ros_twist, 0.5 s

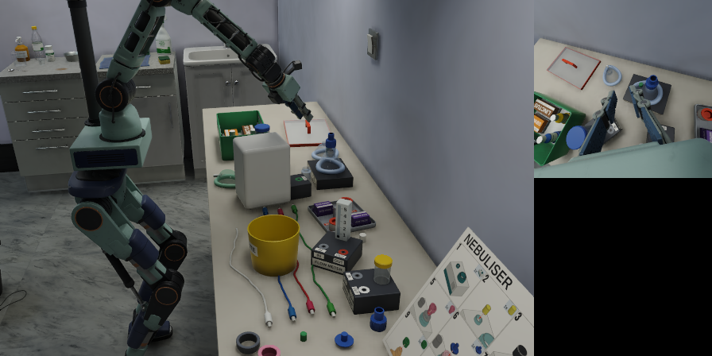R 633 -35 228, 51 40 -76, 62 -79 0, 30. Base. Camera 399 -1680 793, 6 90 -43, 100 -8 -2

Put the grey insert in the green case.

twist: {linear: {x: 0.033, y: -0.229, z: -0.006}, angular: {x: -0.03, y: 0.06, z: -0.26}}
gripper: {position: 0.030}
cmd_vel: {linear: {x: 0.000, y: 0.000}, angular: {z: 0.000}}
